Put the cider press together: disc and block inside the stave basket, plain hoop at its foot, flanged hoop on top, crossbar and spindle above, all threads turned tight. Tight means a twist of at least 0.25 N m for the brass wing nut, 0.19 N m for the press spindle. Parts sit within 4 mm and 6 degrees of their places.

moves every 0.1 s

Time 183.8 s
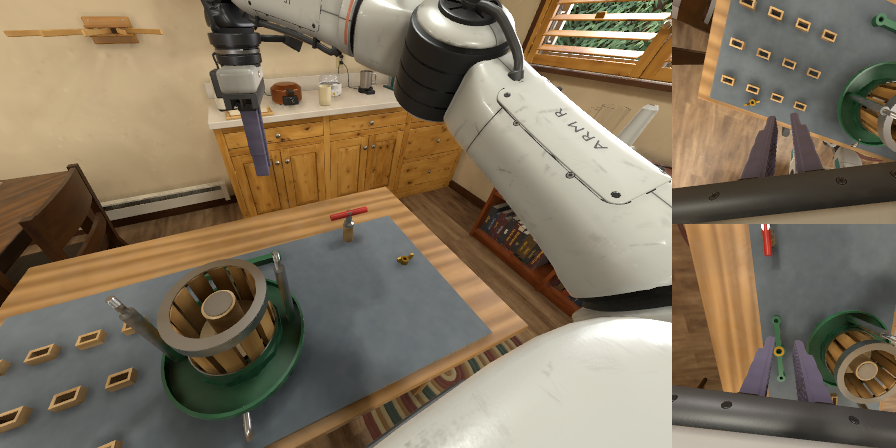C541 R463557356500600499516500401026e525508318 L389557261500600500564500576019e374514191 E472541

hold
hold
B500500501
B502500511
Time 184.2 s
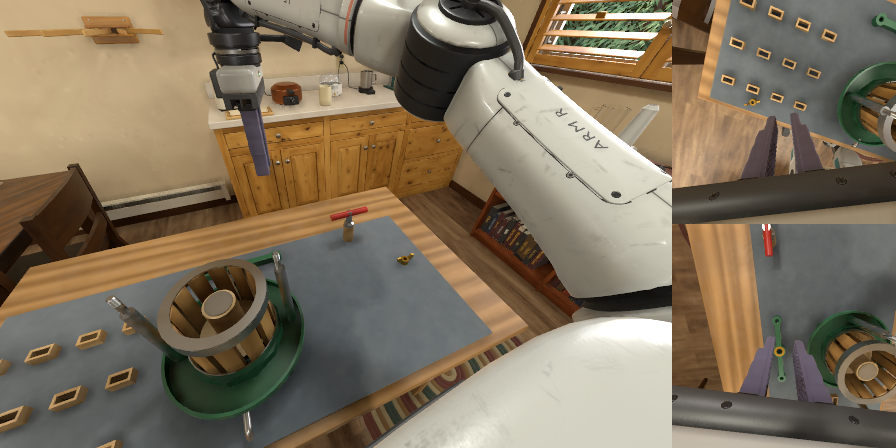C541 R463557356500600500516500401026e525508318 L389557261500600500564500576019e374514191 E472541

B506500528
R498500500500499499500 L499500499 B510500544
R497501500 L498501499 B512501553
B512501553
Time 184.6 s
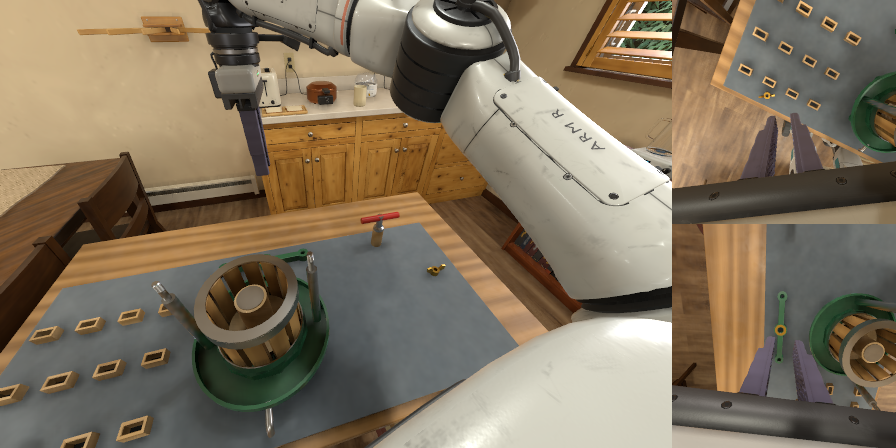C541 R463557356500600500516500401026e527508316 L389557260500600500564500576019e374514193 E472541

B510500544
B506500527
hold
R502499500 L501499501
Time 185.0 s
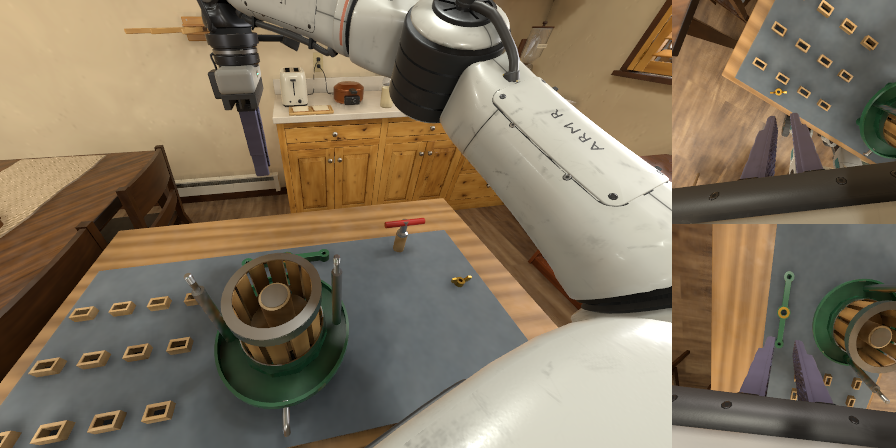C541 R463557356501600500516500401026e524508318 L389557260500600500564500576019e374514191 E472541

hold
hold
L500501500
hold
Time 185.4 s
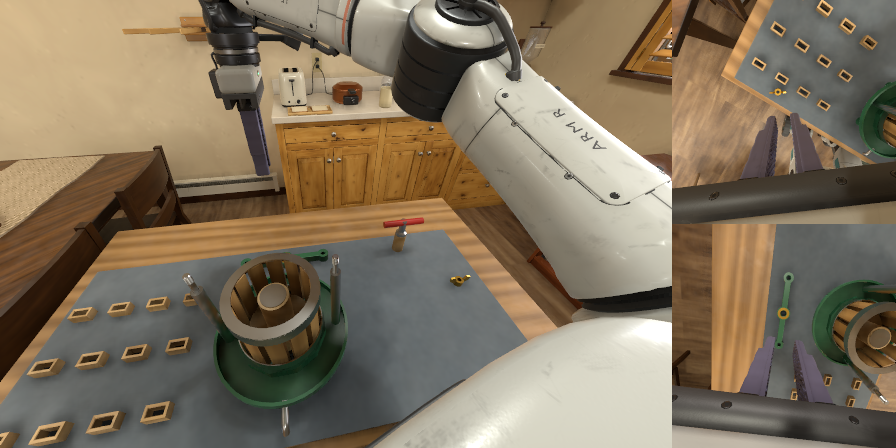C541 R463557356500600500516500401026e524508318 L390557261500600500564500576019e374514191 E472541

hold
R501510500
R501520501
R502530502
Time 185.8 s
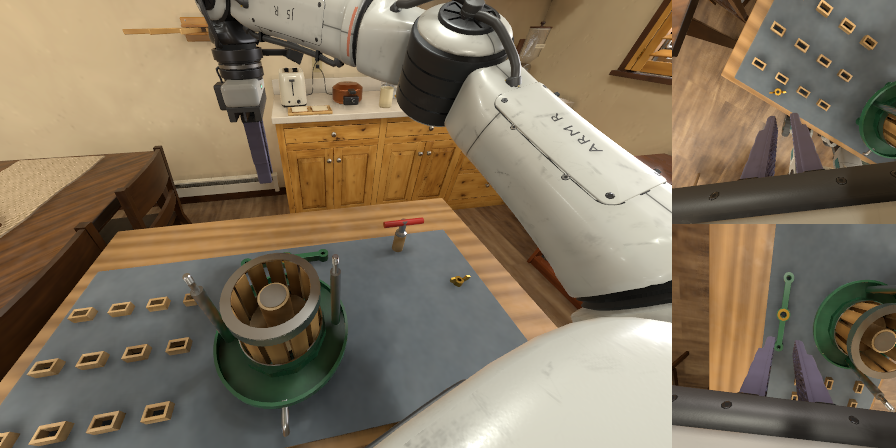C541 R463563357500600500516500401026e526509319 L390557261500600500564500576019e374514191 E472541

R501537501500500500538
R501544500
R501548500
R500550501
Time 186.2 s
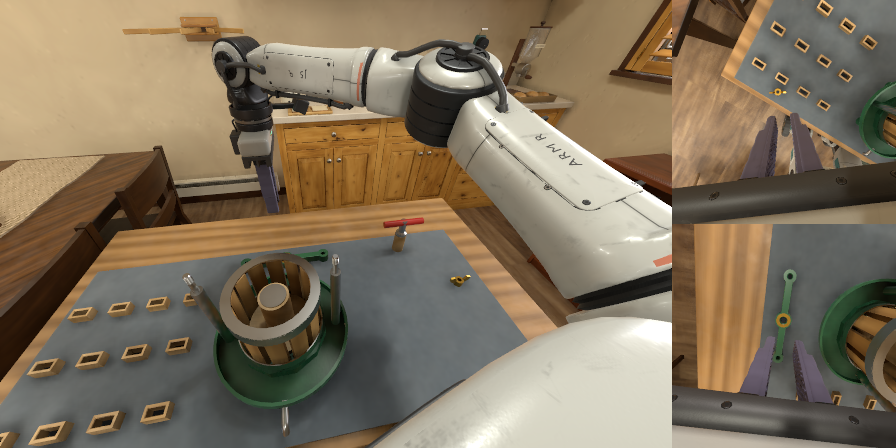C541 R464583357501600500516500401031e531517324 L390557261500600500564500576019e374514191 E472541

R500551501
R500551500
R500549500500500501500
R500545500
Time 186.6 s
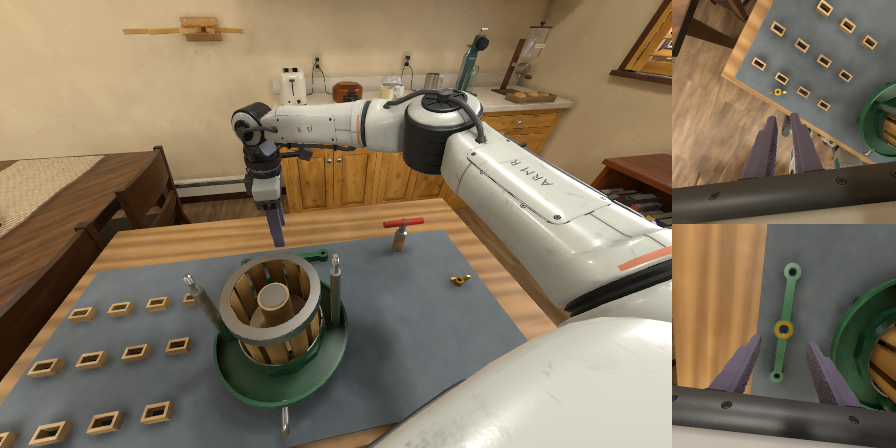C541 R464605357500600500516500401064e532528326 L390557261500600500564500576019e374514191 E472541

R500539500
R500531500
R500523500
R500512500
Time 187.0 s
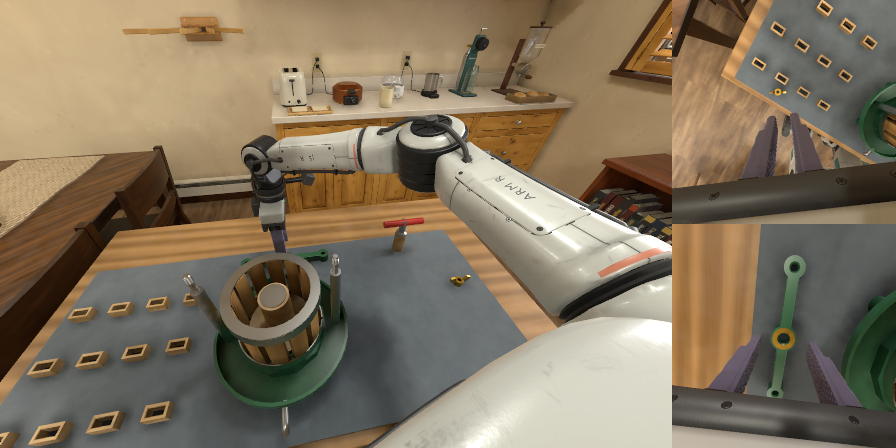C541 R464618357500600500516500401064e531535327 L390557261500600500564500576019e374514191 E472541

hold
hold
hold
hold
R500508500
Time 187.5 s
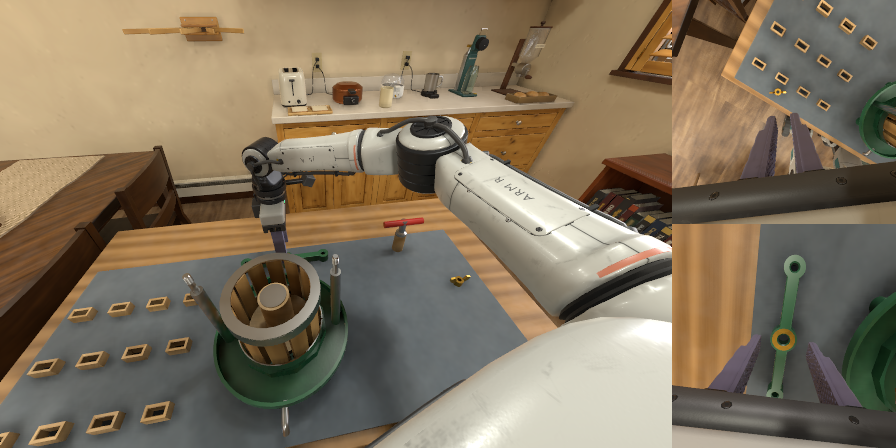C541 R464618357500600500516500401064e531536327 L390557261500600500564500576019e374514191 E472541

R500516500
R500520500
R500519500
R500516500
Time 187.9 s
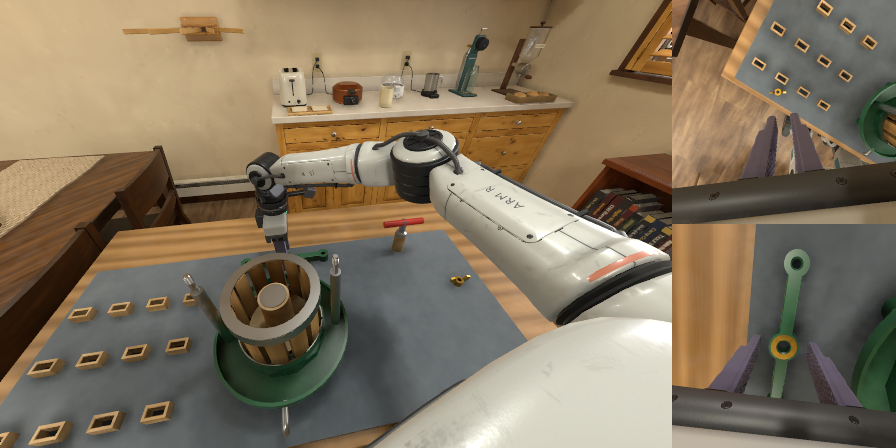C541 R464626357500600500516500401064e530540327 L390557261500600500564500576019e374514191 E472541

R500512500
R500506500
R500502500
hold
R500500500500500500460
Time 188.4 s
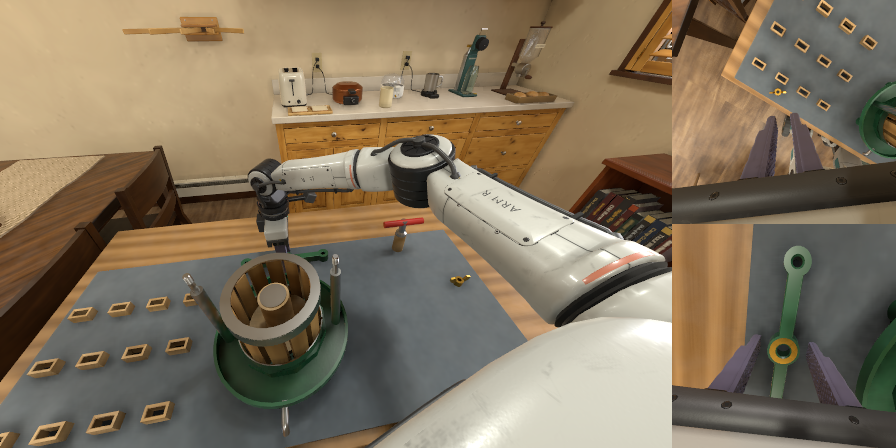C541 R464629357500600500516500401064e530542326 L390557261500600500564500576019e374514191 E472541

R500500500500500500460
R500500500500500500460
R500500500500500500460
R500500500500500500490
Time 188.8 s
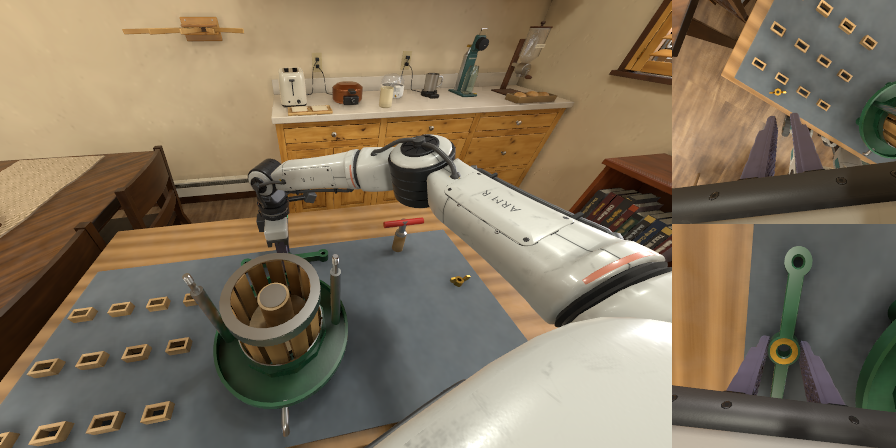C541 R464629357500600500516500401042e530542326 L390557261500600500564500576019e374514191 E472541

R500500500500500500490
R500500500500500500490
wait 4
R500492500e500492500 Le500500499
R500482500
R499468499
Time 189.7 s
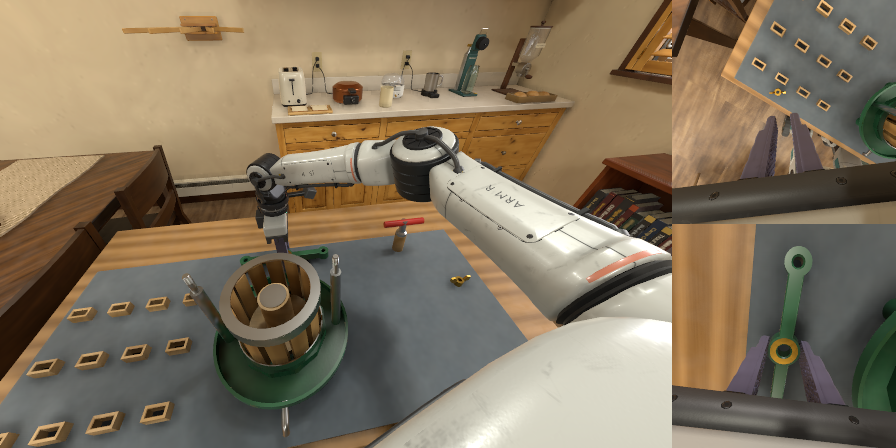C541 R464625357500600500516500401042e530539326 L390557261500600500564500576019e374513191 E472541

R500459496
R501453492
R502451487
R503451482
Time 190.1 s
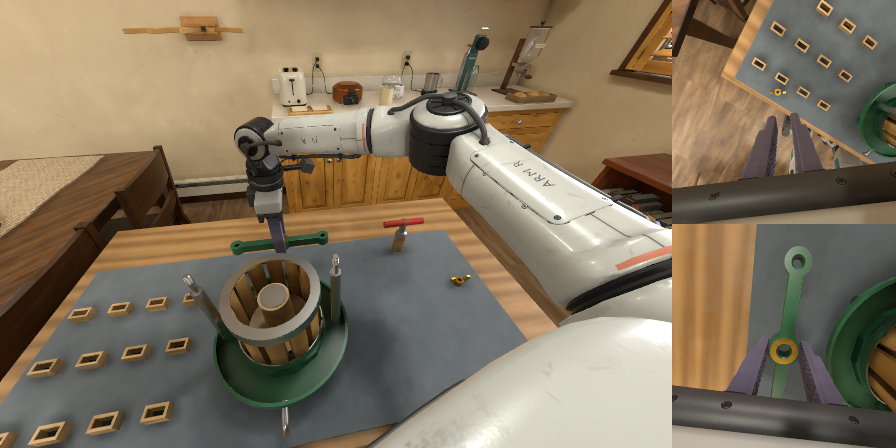C541 R465605352500600500516500401042e534529327 L390557261500600500564500576019e374513191 E472541

R504452478
R504454474
R504456472
R505458469
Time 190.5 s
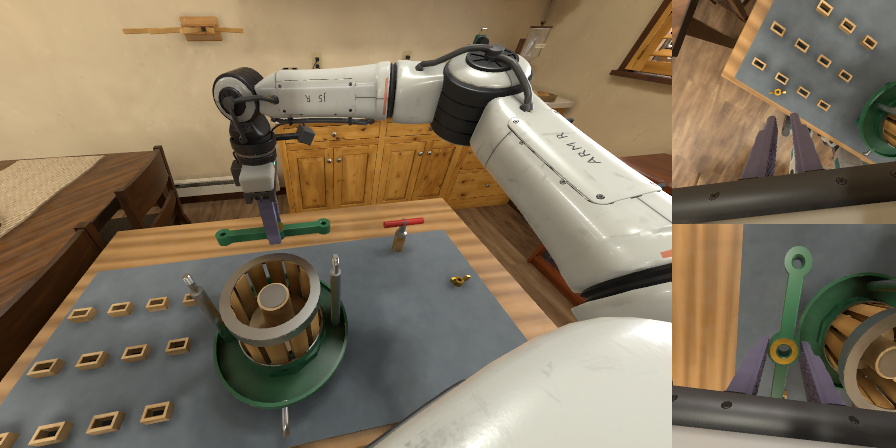C541 R467586341500600500516500401042e540518326 L390557261500600500564500576019e374513191 E472541

R506459467e510475494
R506461465e509474492
R506462464
R506464462
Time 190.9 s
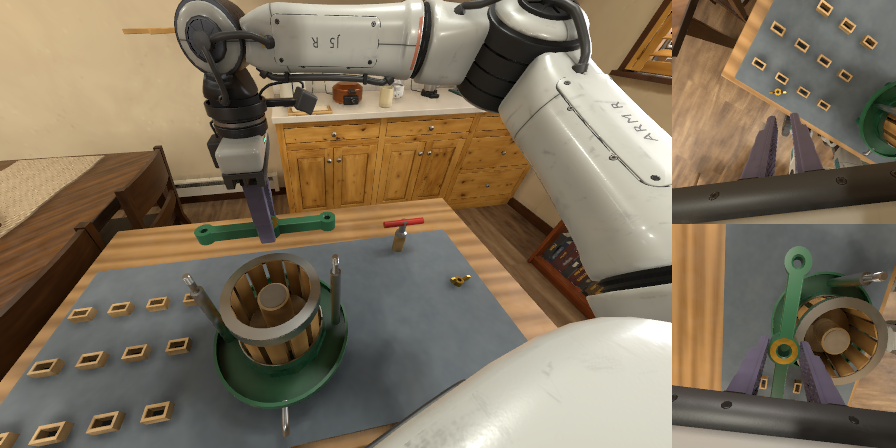C541 R469569325500600500516500401042e544507323 L390557261500600500564500576019e374513191 E472541

R506465462
R507468461
R506473462
R505488468
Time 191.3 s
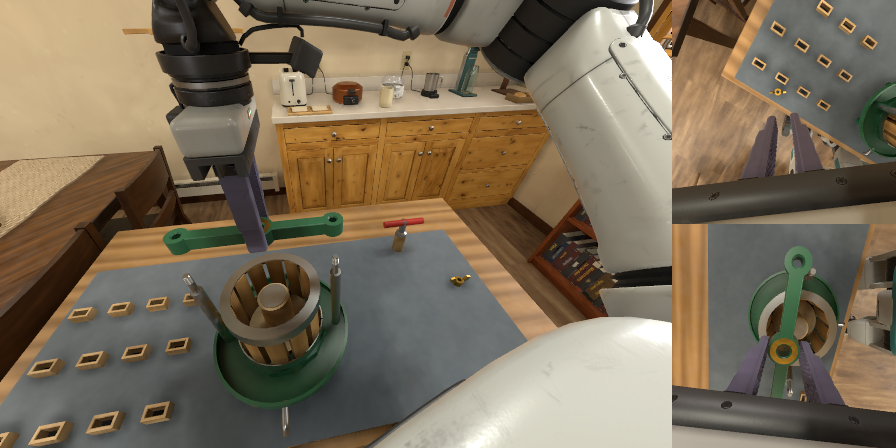C541 R472558309500600501516501401042e546499319 L390557261500600500564500576019e374513191 E472541

R504504476
R502513487
R500514496
R500508500
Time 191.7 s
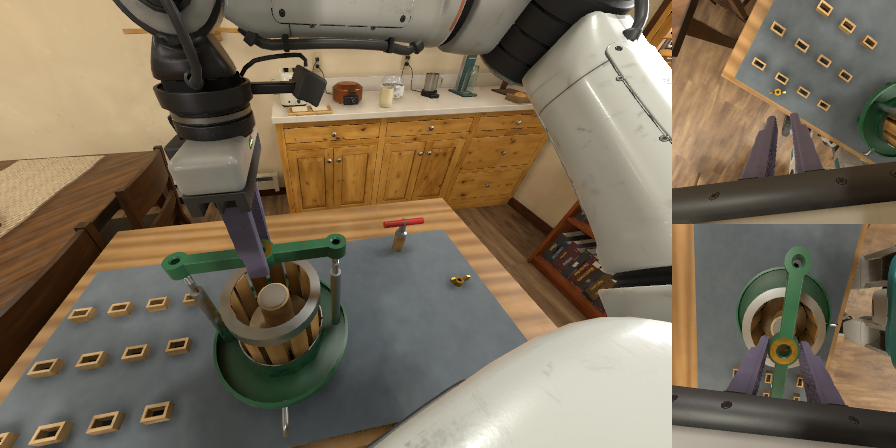C541 R473563304500600500516500401042e546500320 L390557261500600500564500576019e374513191 E472541

hold
hold
hold
R500499500
R499501500
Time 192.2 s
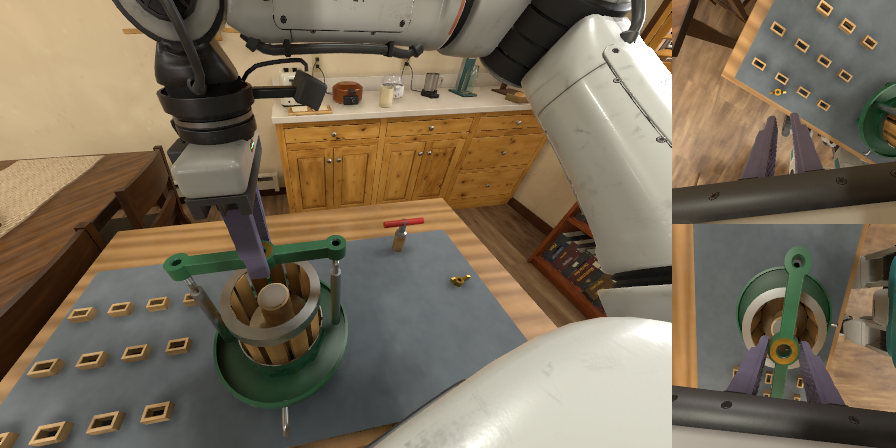C541 R473564304500600500516500401042e546501320 L390557261500600500564500576019e374513191 E472541

R500503500e500498499
R500503499
R500503499
R500503500
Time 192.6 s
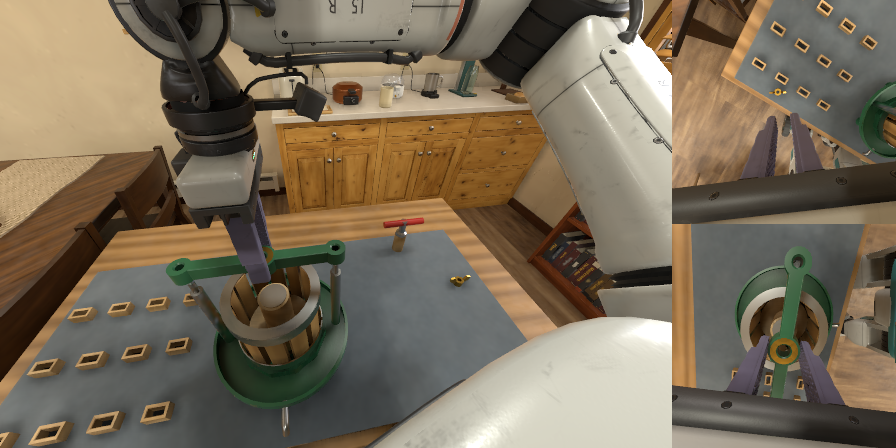C541 R473566304500600500516500401042e546501320 L390557261500600500564500576019e374513191 E472541

R500503500
R500503500
R500503499
R500503499
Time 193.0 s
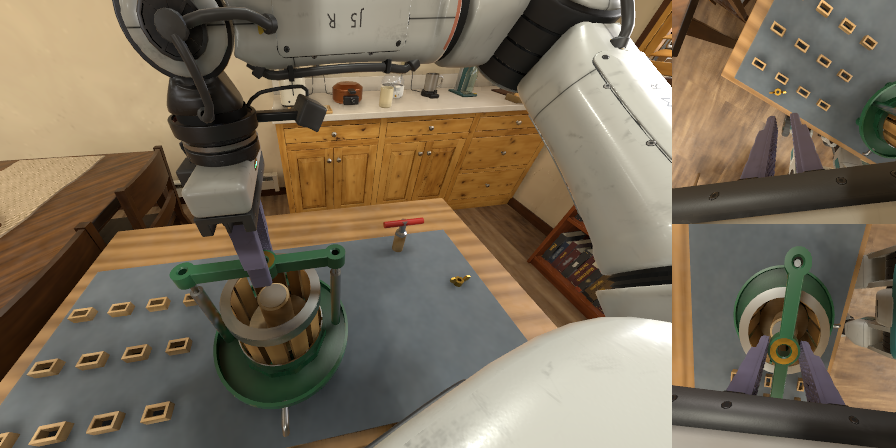C541 R473569304500600500516500401042e546502321 L390557261500600500564500576019e374513191 E472541

R500503500
R500503500
R500503500
R501503500
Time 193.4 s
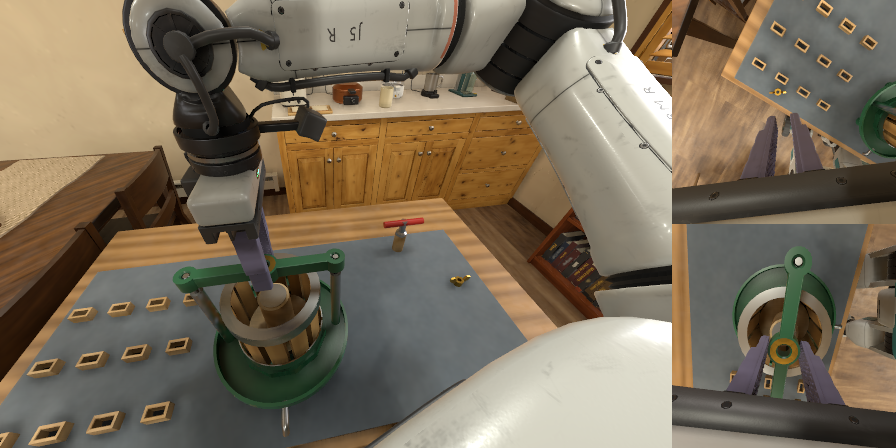C541 R473571304500600500516500401042e546503321 L390557261500600500564500576019e374513191 E472541

R501503500
R500503499
R500503499
R500503500
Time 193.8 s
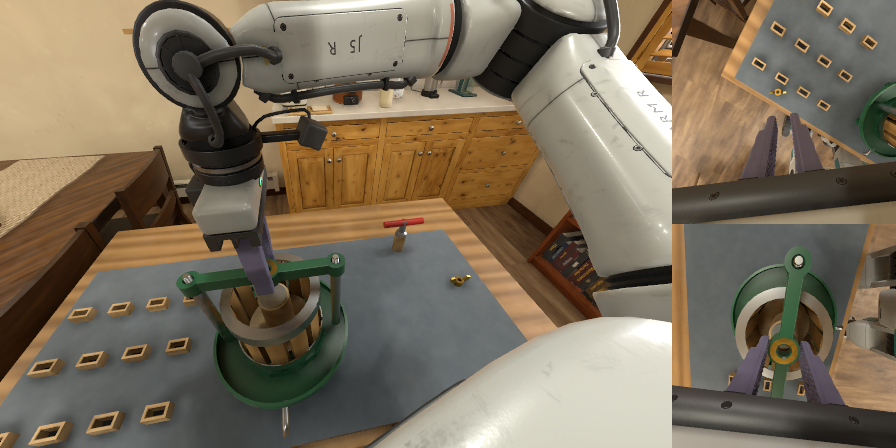C541 R473574304500600500516500401042e546504322 L390557261500600500564500576019e374513191 E472541

R500502500
R500502500
R500504500501500500514
hold
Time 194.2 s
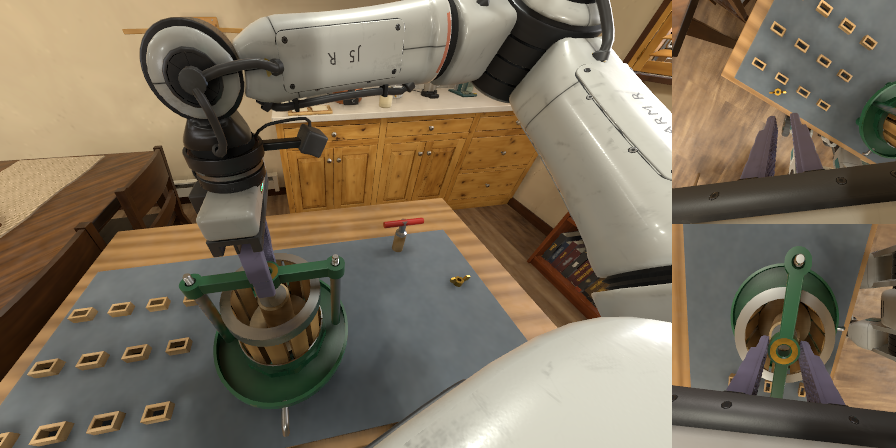C541 R473575304500600501516501401042e545505322 L389557261500600500564500576019e374514191 E472541

hold
hold
hold
hold
hold
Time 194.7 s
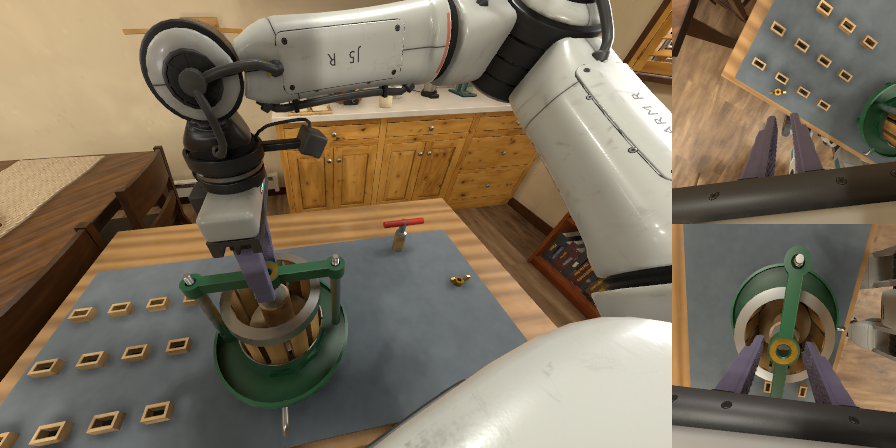C541 R473575304500600501516501401056e545504322 L390557261500600500564500576019e374514191 E472541

hold
E508500
E532500
E564500
E590500
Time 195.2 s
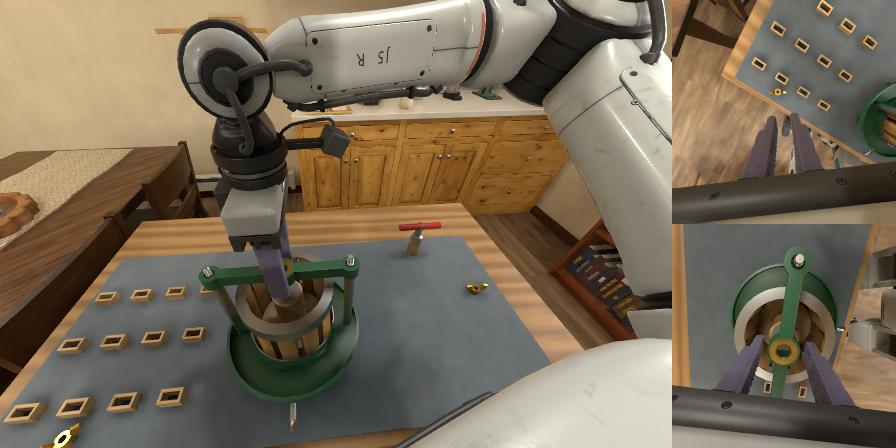C541 R481575306500600501505501400056e556504316 L394557273500600500573500569019e370514206 E479541

E597500
E582500
E551500
hold
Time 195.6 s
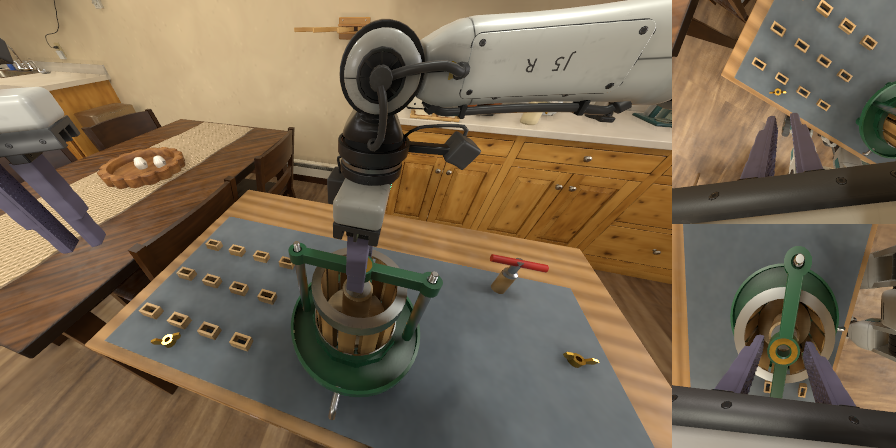C541 R510575307500600501469501405056e583504290 L416557307500600500593500538019e370514253 E500541

hold
hold
hold
hold
hold
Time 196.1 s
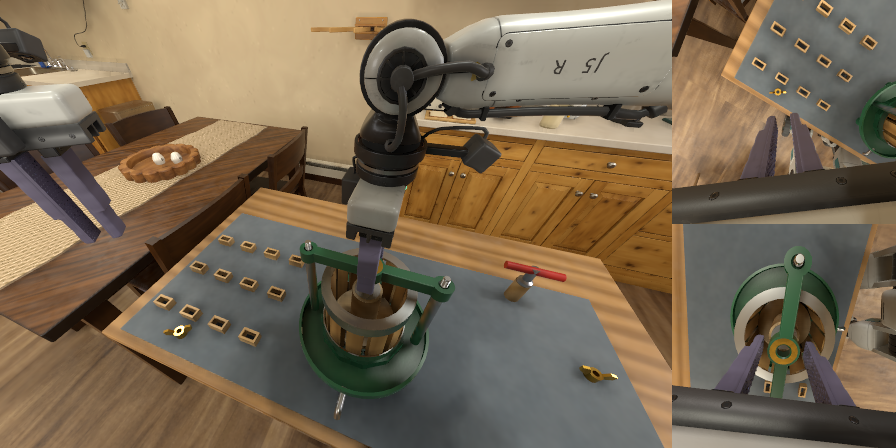C541 R512575307500600501466501406056e584504287 L419557310500600500594500535019e371514257 E502541

R500491500 L497507497500493500500
R500482500 L495515494500485500500
R503474499 L495519495500482500500
R510470499 L497520497500482500500
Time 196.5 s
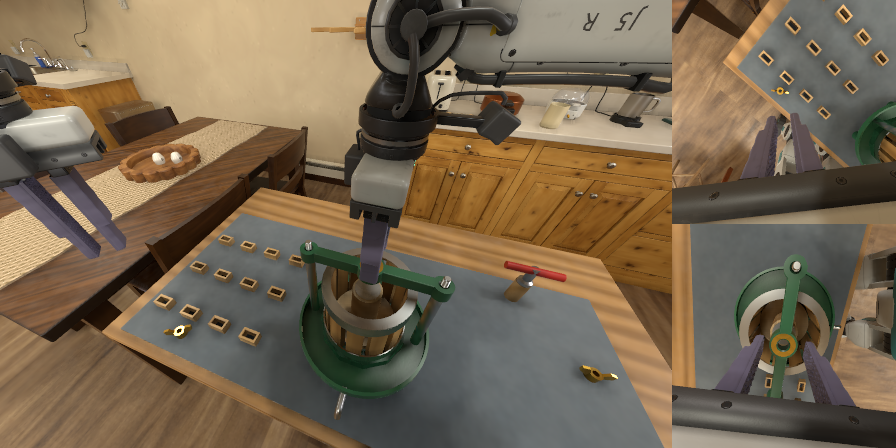C541 R513567307500600501466501406056e585502286 L417564308500600500584500554019e369517255 E502541

R526474500 L498520497500482500500
R541482499e533498481 L498520498500481500500
R548490498e539503478 L499521498500481500500
R550495498499500500500e539509478 L499521499500482500500
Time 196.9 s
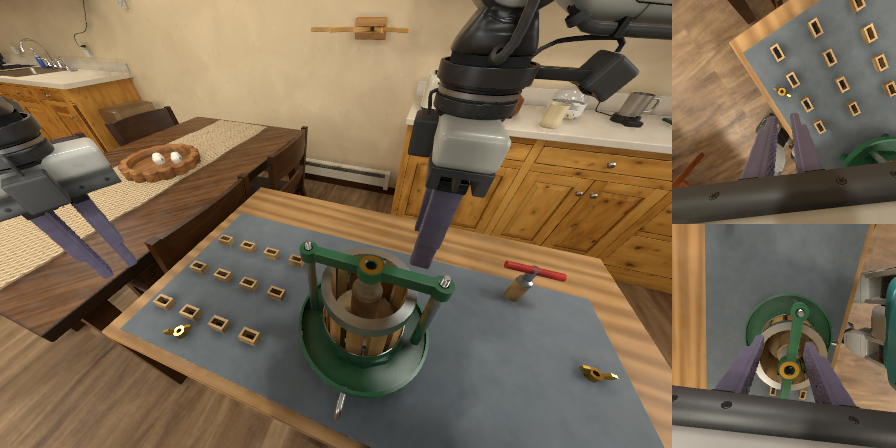C541 R531559306500600501466501406056e598501278 L416573307500600500565500576019e367521253 E502541

R551497499e537511477 L498521499500482500500
R551498499 L499521499500482500523
R551498498 L499520499500482500500
R551497498 L499520499500482500500
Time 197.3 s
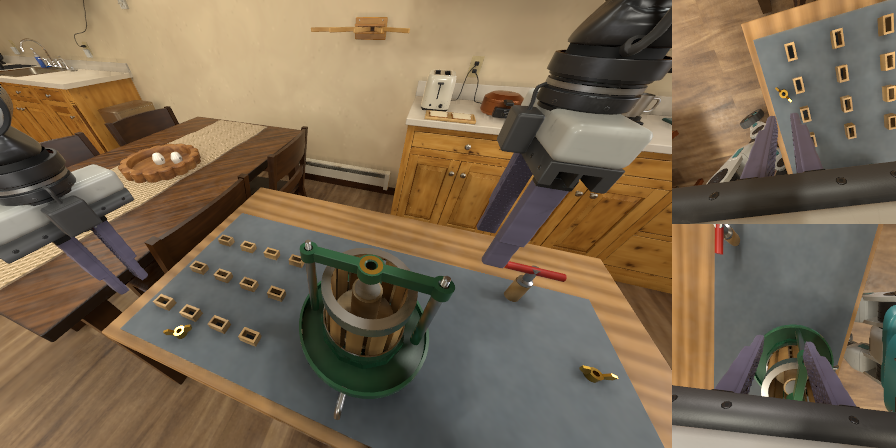C541 R554558305499600500466500406056e614507267 L415582307500600500541500591019e366524251 E502541

R551497498 L500521499500482500500
R550497499 L500521499500482500500
R545498499e518511476 L499521500500481500500
R540498499 L499521500500481500500
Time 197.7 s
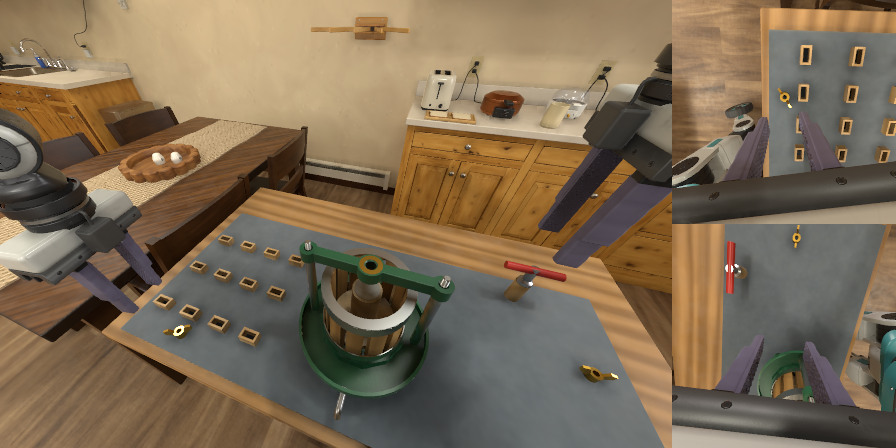C541 R575557305499600500466500406056e624514255 L415591306500600500513500599042e365527251 E502541

R532498499 L499521499500482500500e499501498
R524498499 L500520500500482500500
R513499500 L500520500500482500500
L499521500500482500500
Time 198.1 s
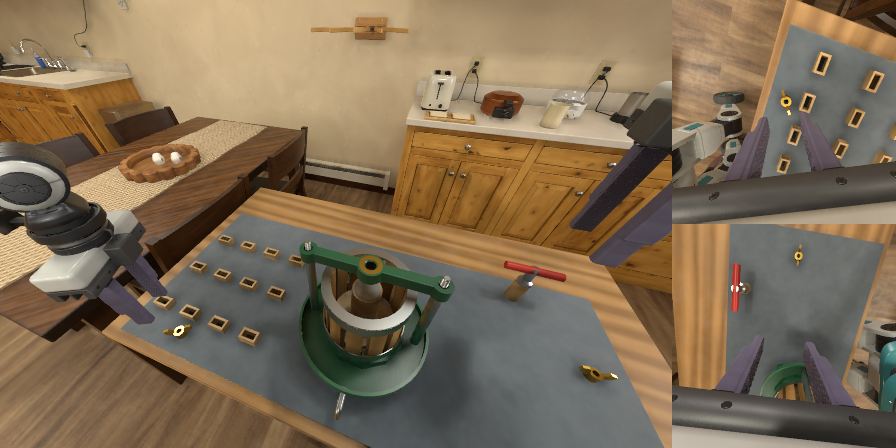C541 R584557304500600500466500406056e628517250 L415601306500600500485500599042e365528251 E502541

R500500500 L499521500500482500500
R500500500 L500521500500482500500
L500521500500482500500
L500520500500482500500
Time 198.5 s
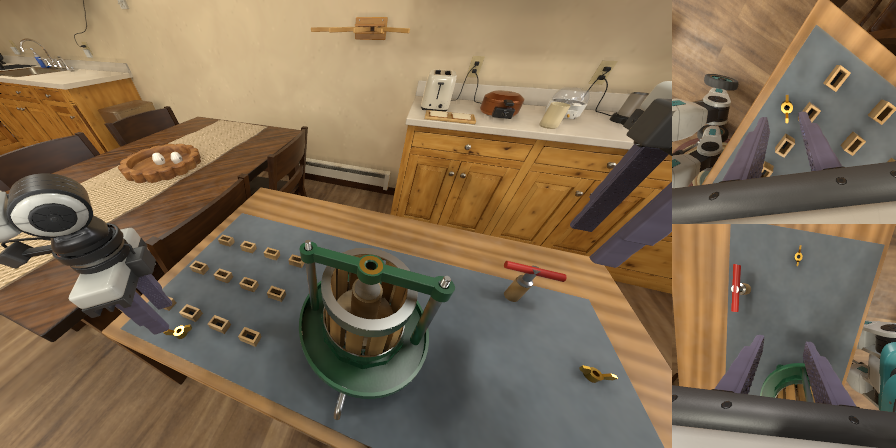C541 R584557304500600500466500406056e628517250 L415610306500600500459500591042e365530252 E502541

L500520500501482500500
L500518500501483500500
L500511499500490500500
hold
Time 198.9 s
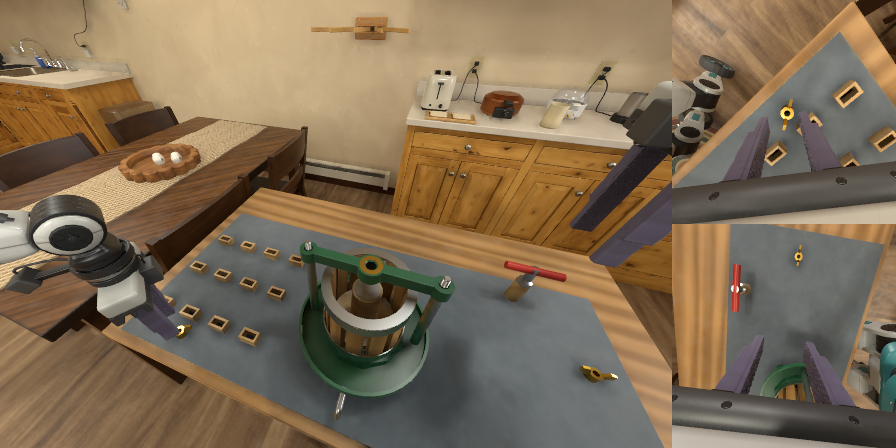C541 R584557304500600500466500406056e628517250 L415616306500600500442500581042e365532253 E502541

L500500500
L500500500500500500500
hold
L500501500
L500508500
L500517500
L500522500
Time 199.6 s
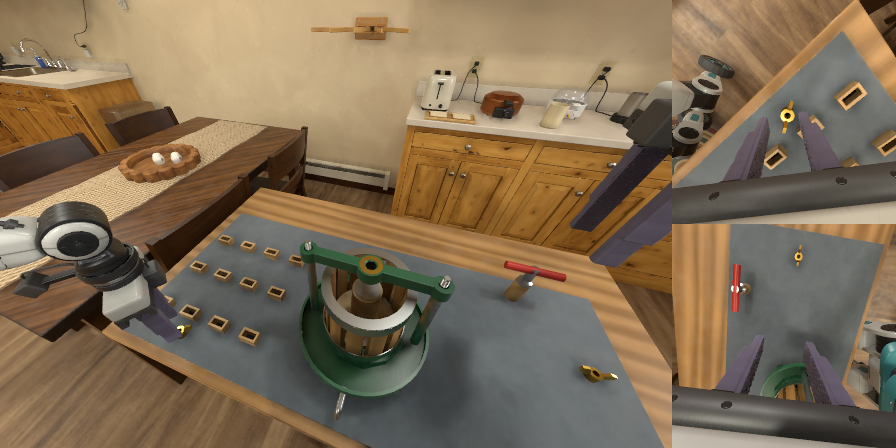C541 R584557304500600500466500406056e628517250 L415620306500600500441500581042e365532254 E502541

L500522500e500509503
L500518500e501510504
L500513500e501507503
L500507500
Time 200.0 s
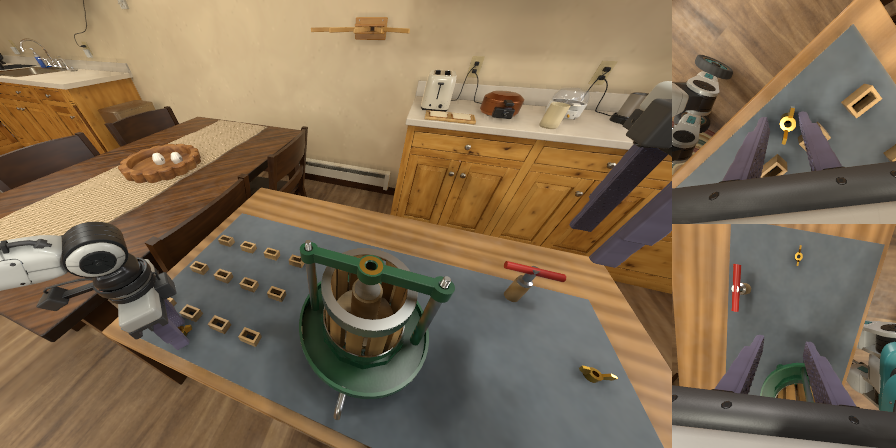C541 R584557304500600500466500406056e628517250 L415629306500600500442500581042e366536255 E502541

hold
hold
L500500500500500500460
L500500500500500500460
L500500500500500500460
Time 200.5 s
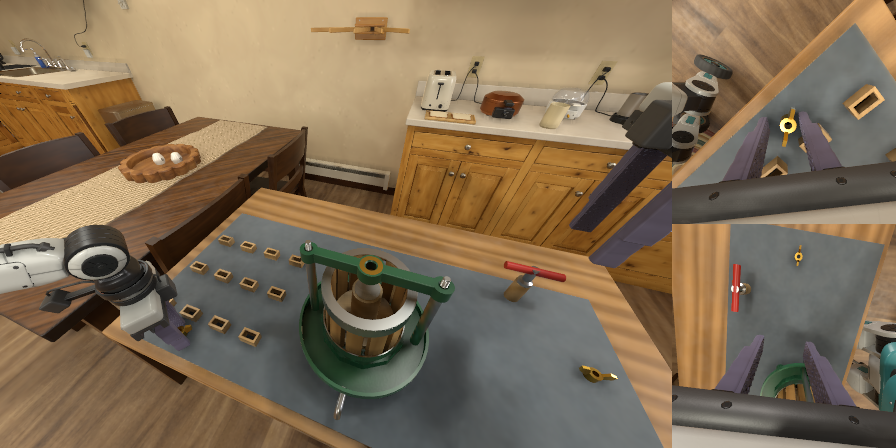C541 R584557304500600500466500406056e628517250 L415629306500600500442500581042e366536255 E502541

hold
L500500500500500500478
hold
hold
hold
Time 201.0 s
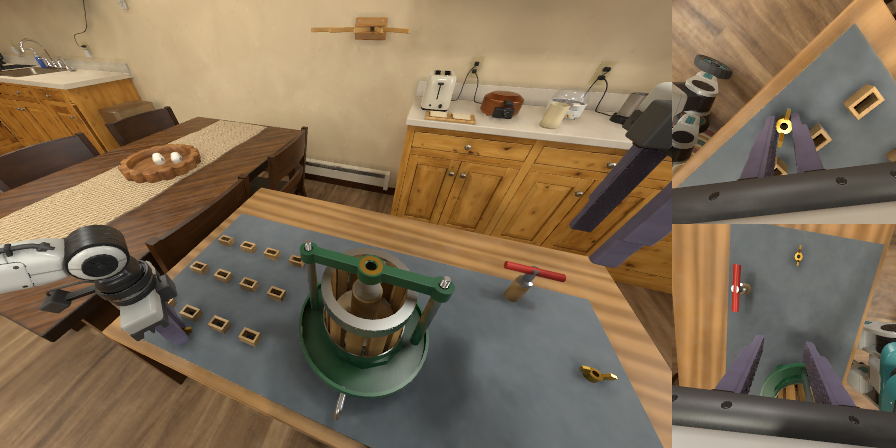C541 R584557304500600500466500406056e628517250 L415629306500600500442500581020e366536255 E502541

L501491500
L501481500
L503473500500499500500
L507466501
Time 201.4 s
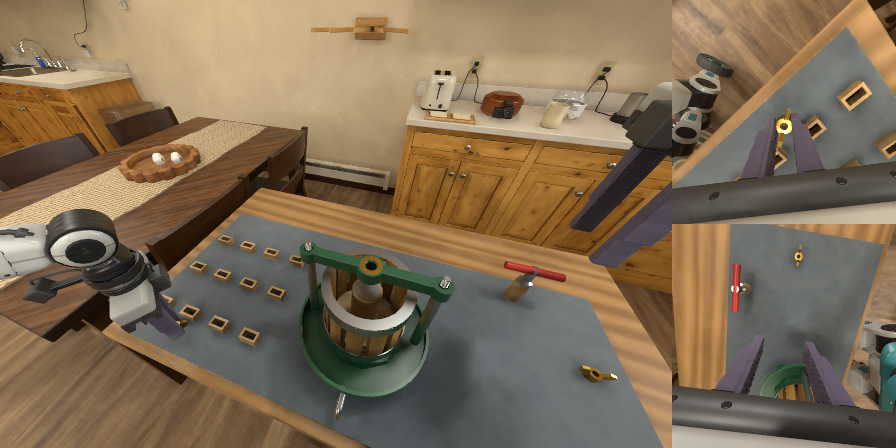C541 R584557304500600500466500406056e628517250 L416620306500600500441500581020e365535254 E502541

L514461502
L520458503499499500500
L527458503e510482519
L532460504500499500500e514478523
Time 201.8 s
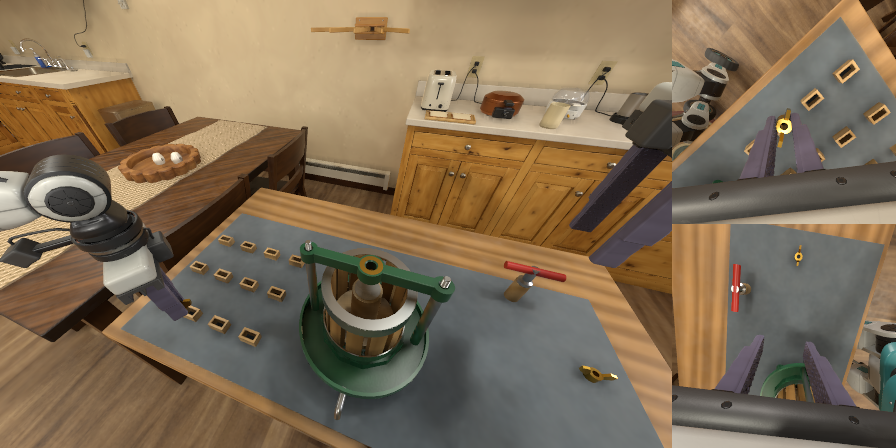C541 R584557304500600500466500406056e628517250 L426601308500600500440500580020e368529258 E502541

L535463505500499500500e518476526
L537466505
L539468506500499500500
L540469506
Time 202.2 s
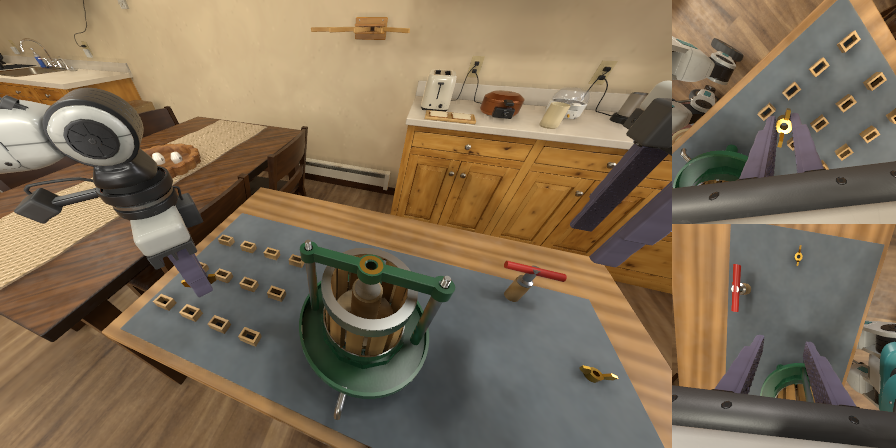C541 R584557304500600500466500406056e628517250 L443586310499600500439499579020e377519270 E502541

L541470506500499499500
L541470506500499499500
L540469506500499499500e533477520
L540469506500499499500e534477517
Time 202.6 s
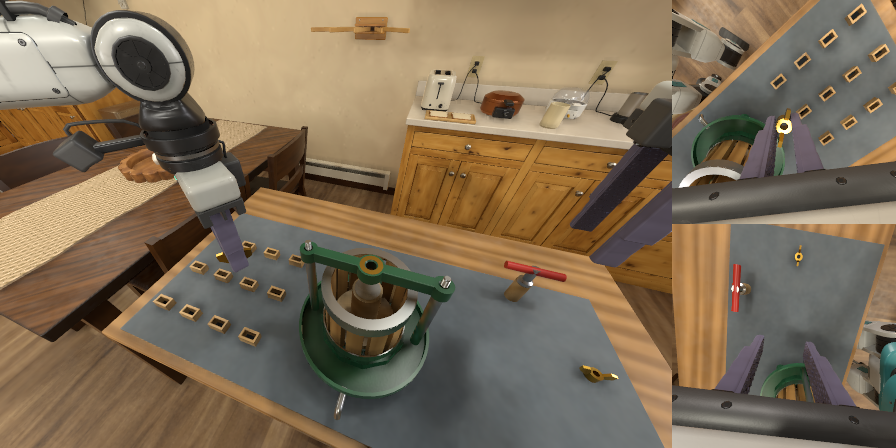C541 R584557304500600500466500406056e628517250 L459574312500600500438500578020e391509281 E502541

L540470506500499500500e536478515
L540470505500499500500
L541471505
L539476505500499499500
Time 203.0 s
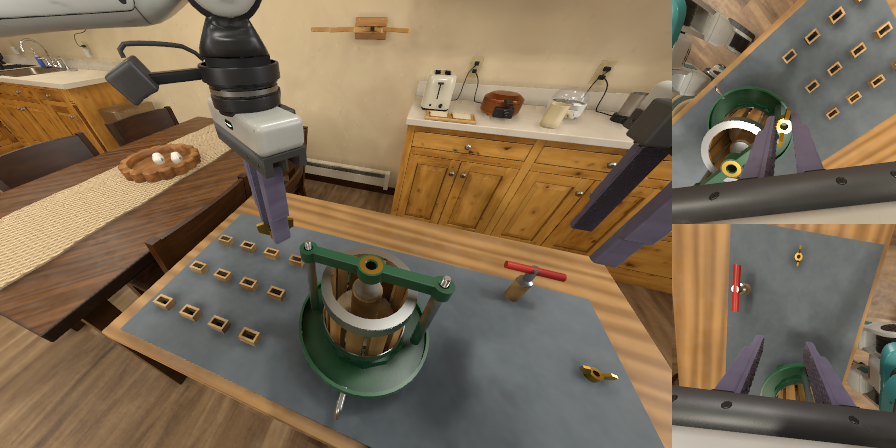C541 R584557304500600500466500406056e628517250 L479559315499600500437500577020e407500287 E502541

L532491505
L524506504
L512514503e510501504
L503516501
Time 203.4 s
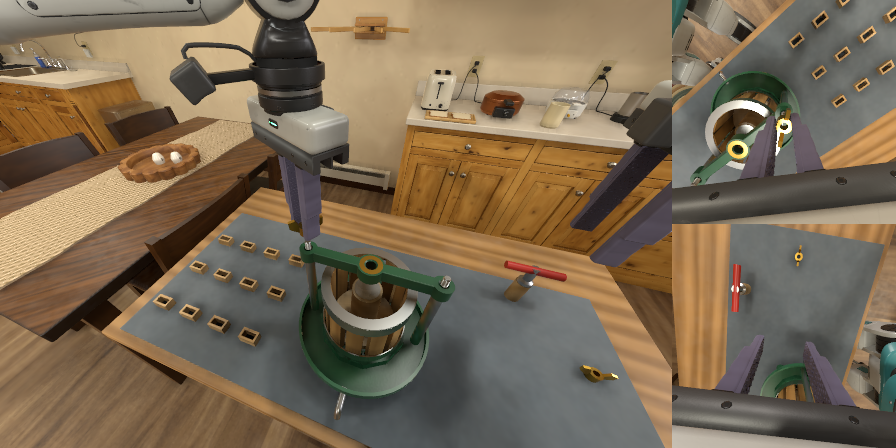C541 R584557304500600500466500406056e628517250 L487562316500600500436500577020e417499290 E502541

L500510500
L499504500500499500500
hold
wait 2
L500501500
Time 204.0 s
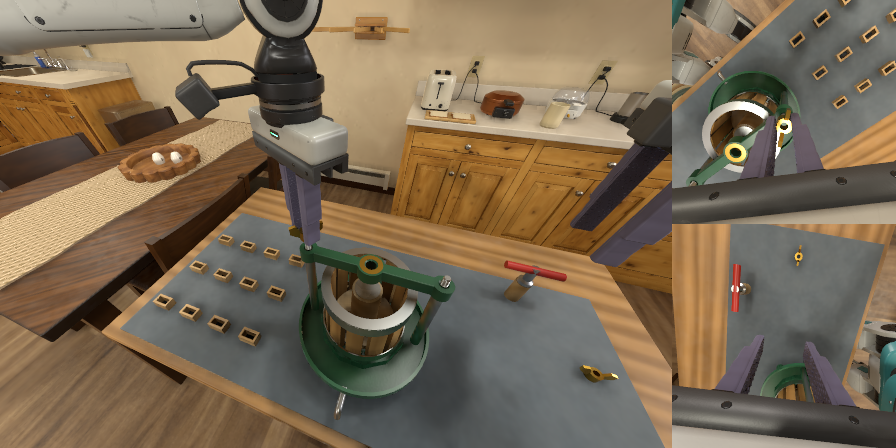C541 R584556304500600500466500406056e628517250 L487564316500600500435500576020e417500291 E502541

L500504499
L500505499
L500505500
L500505500
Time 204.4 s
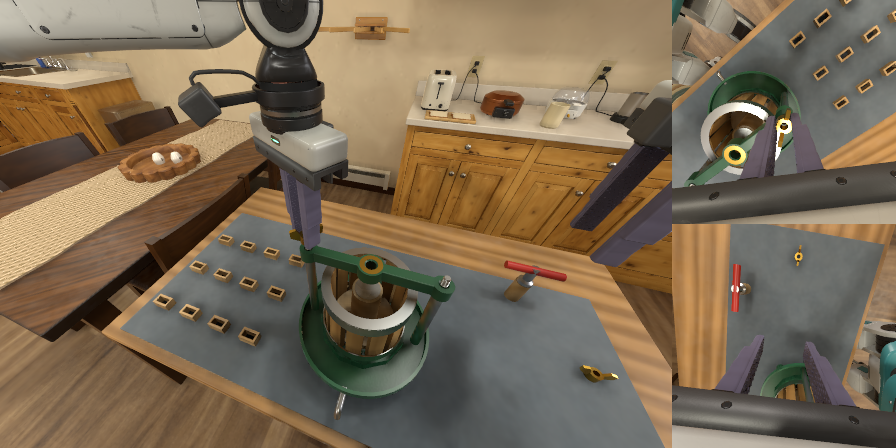C541 R584556304500600500466500406056e628517250 L487566316500600500435500576020e416500291 E502541

L500505500
L500505500
L500505500
hold
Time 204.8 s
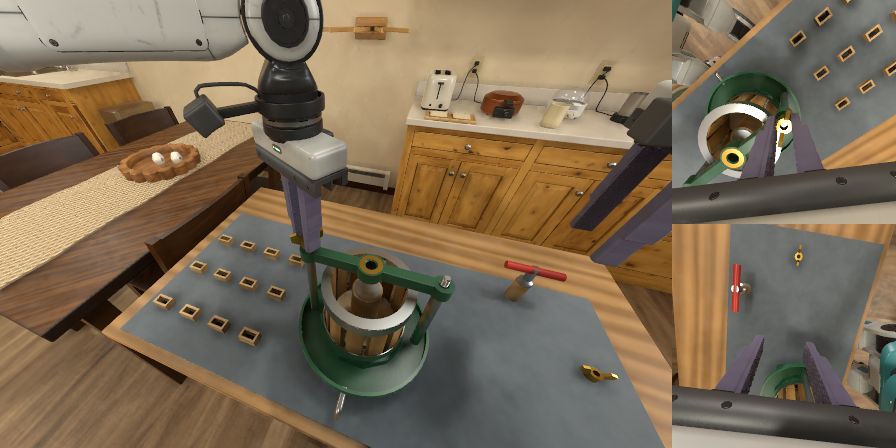C541 R584556304500600500466500406056e628517250 L487568316500600500435500576020e416501291 E502541

hold
hold
L500499500500523500500
L500499500500546500500e499509505
